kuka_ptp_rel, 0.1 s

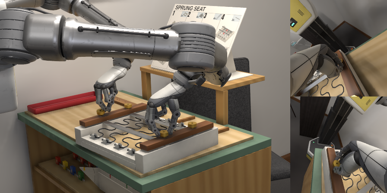R joints 71 53 -87 81 -56 81 66, 528 -185 113, -1 -1 -100, -84 55 0, 18, tips 16 33 134, 26 68 135, 6 65 134, -11 47 60. L joints 93 42 -104 96 135 -75 -123, 528 131 115, 0 -3 -100, 100 7 0, 0, tips 18 -46 131, 25 -56 134, 6 -54 131, -11 -47 60. Torso joints 752. Base. Camera -291 -1265 592, 55 79 -26, 81 -58 -5

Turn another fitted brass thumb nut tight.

R: PTP_REL {A1 0.03, A2 -0.05, A3 -0.01, A4 -0.01, A5 -0.01, A6 0.00, A7 0.06}
R: GRIP(2.7)
R: SET_thumb({thumb_x -0.9, thumb_y 0.2, thumb_z -0.4})
R: SET_middle({middle_x 0.0, middle_y 0.8, middle_z 0.9})
L: PTP_REL {A1 -0.03, A2 0.05, A3 0.00, A4 0.00, A5 -0.01, A6 0.00, A7 -0.06}
L: SET_thumb({thumb_x 0.0, thumb_y 1.5, thumb_z 0.2})
L: SET_ring({ring_x 0.0, ring_y 1.5, ring_z 2.5})
